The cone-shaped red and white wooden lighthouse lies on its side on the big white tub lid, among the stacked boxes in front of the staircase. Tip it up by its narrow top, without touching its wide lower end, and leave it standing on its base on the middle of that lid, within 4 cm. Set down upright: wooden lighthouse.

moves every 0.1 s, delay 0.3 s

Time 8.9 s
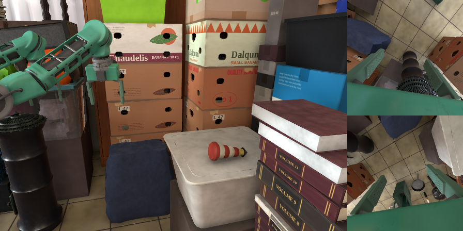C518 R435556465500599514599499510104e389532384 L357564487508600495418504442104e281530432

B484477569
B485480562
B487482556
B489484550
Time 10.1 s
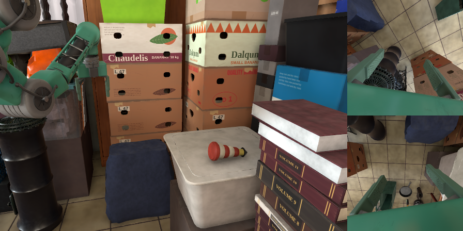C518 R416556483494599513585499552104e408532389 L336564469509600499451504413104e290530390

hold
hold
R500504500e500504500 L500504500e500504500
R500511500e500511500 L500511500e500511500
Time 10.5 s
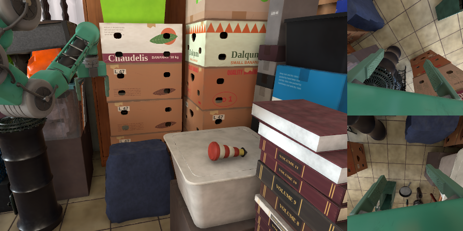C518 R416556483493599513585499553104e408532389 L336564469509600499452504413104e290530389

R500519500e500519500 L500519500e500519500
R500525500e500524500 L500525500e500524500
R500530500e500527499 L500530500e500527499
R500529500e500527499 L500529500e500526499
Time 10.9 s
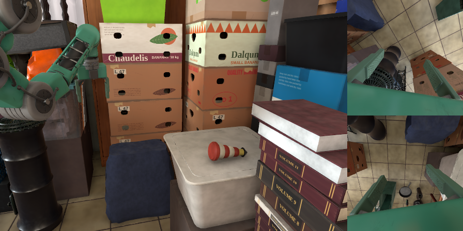C518 R416559483493599513585499553104e408534389 L336567469509600499452504413104e290531389

R500527500e500526499 L500526500e500525499
R500523500e500524500 L500523500e500524500
R500523500e500524500 L500524500e500525500
R500523500e500524500 L500524500e500525500
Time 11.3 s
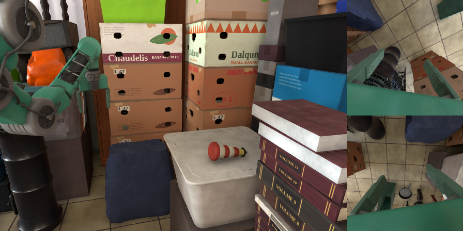C518 R416571483493599513585499553104e408547389 L336579469509600499452504413104e290544389

R500524500e500524500 L500524500e500524500
R500523500e500524500 L500523500e500523500
R500518500e500521501 L500518500e500521501
R500511500e500514501 L500510500e501514501
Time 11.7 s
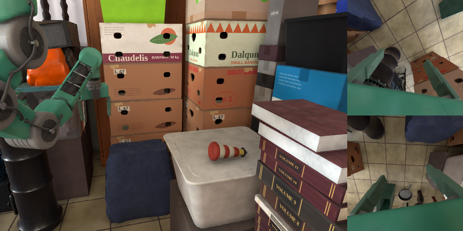C518 R416580483493599513585499553104e408554389 L336588469509600499452504413104e290551389

hold
hold
R500500500
hold
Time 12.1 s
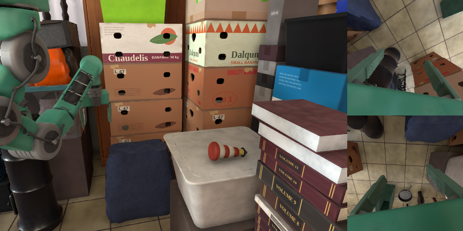C518 R416586483494599513585499553104e408562389 L336594469509600499452504413104e290560389

hold
R506500500500502500462
R513499500500505499500
R523497501500509499500
R531496501500512499500
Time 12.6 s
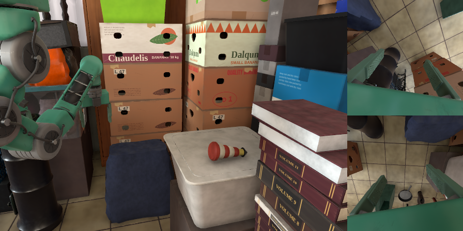C518 R416586483493599513585499553104e408562390 L336594469509600499452504413104e290560389

R541495501500516498500
R549495500500518497500
R556494499501521497500
R561494499501523497500
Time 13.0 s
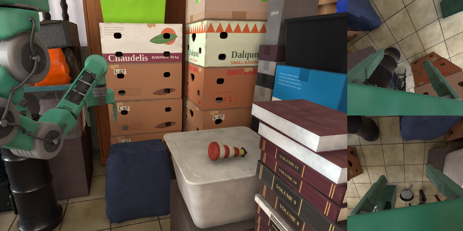C518 R426585484496599514591498541096e409562392 L336594469509600499452504413104e290560389

R563494498502524497500
R563494497502524497500
R562494495503523497500
R562495495503523497500
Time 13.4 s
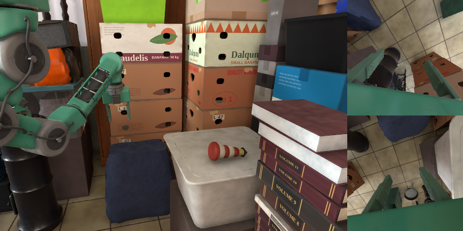C518 R445583483503599515598495517066e411561395 L336594469509600499452504413104e290560389

R563496494504524497500
R563497493504524497500
R562497492505523497500
R563498492505523497500
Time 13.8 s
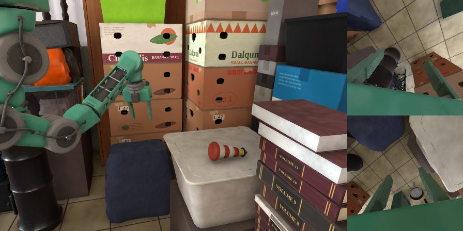C518 R470580482511598516598492484066e417562401 L336594469509600499452504413104e290560389

R563499491506523497500
R562500490506523497500
R561501489507523497500
R561503488508523497500
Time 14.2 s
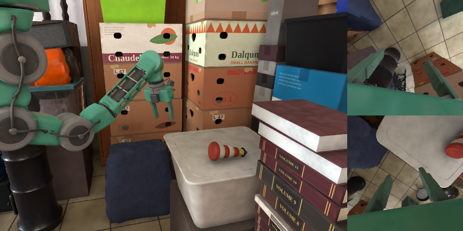C518 R498579479520597517586491449066e429562408 L336594469509600499452504413104e290560389

R561505488508523497500
R561507487508523497500
R560509487509522497500
R559512486509522497500
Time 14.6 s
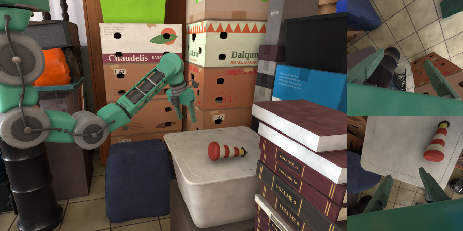C518 R523580474528594518565495424066e439562410 L336594469510600499452504413104e290560389

R553515486509520498500
R547516488509518498500
R539518490508515498500
R531518492506512498500
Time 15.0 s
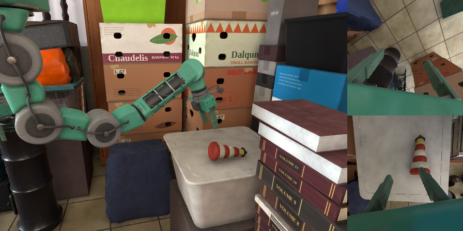C518 R546584469537591518539503408066e449560411 L336594469510600499452504413104e290560389

R522516495503507499500
R516513496
R510509498
R506507498
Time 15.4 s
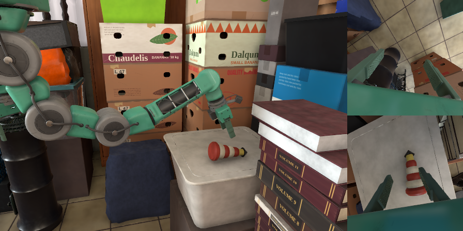C518 R560590465541589519522511403066e454560410 L336594469510600499452504413104e290560389

R503504500
hold
hold
R500500500
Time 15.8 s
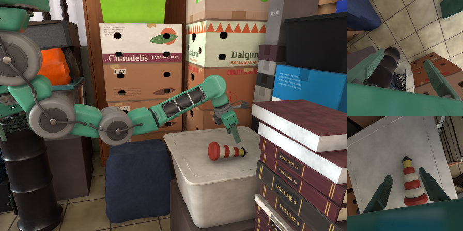C518 R565594463542589519519512403066e456559410 L336594469509600499452504413104e290560389

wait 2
R501506500
R502511501
R503519501
R504523501
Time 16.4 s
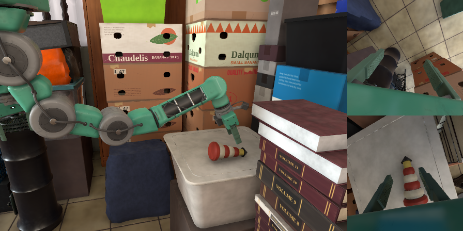C518 R566595464542589519520512403066e456559410 L336594469509600499452504413104e290560389

R504528501
R504526501501500499492
R503523501
R502519501500500500485
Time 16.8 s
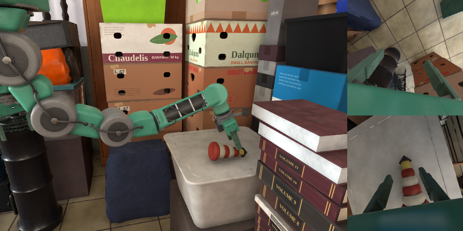C518 R567604464542589519520512403066e457560410 L336594469509600499452504413104e290560389

R502512501
R502509501
hold
hold
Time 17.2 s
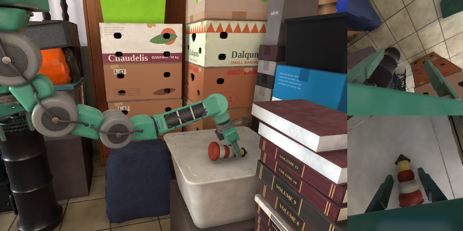C518 R568612464542589519520512403054e457561410 L336594469509600499452504413104e290560389

hold
R500500500500500500487
hold
hold
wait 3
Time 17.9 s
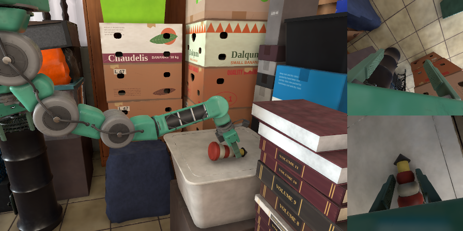C518 R568613465542589519520512403051e457561410 L336594469509600499452504413104e290560389

hold
hold
hold
hold
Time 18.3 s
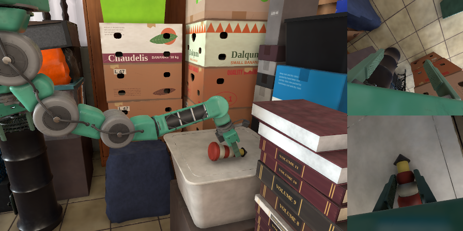C518 R568613465542589519520512403042e457561410 L336594469509600499452504413104e290560389

R499496500
R498491500499499500500
R497483500498499499500
R497477501497499499500
R495474502496500499500
R494472504495500500500
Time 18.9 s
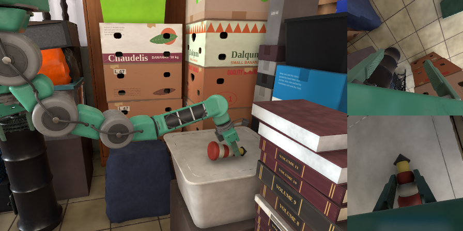C518 R568610464543588519521511403041e456561410 L336594469509600499452504413104e290560389

R493472508495500500500
R493473511496499500500
R494476515497499500500
R495479518497500500500
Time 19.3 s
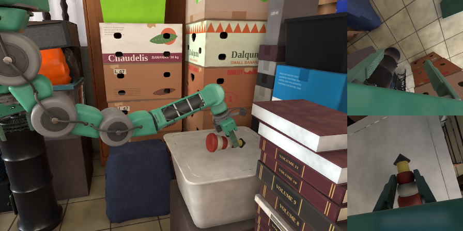C518 R565599466544589514521505402041e456559412 L336594469509600499452504413104e290560389

R496483522498500500500
R498486526498500500500
R500490527
R501493527
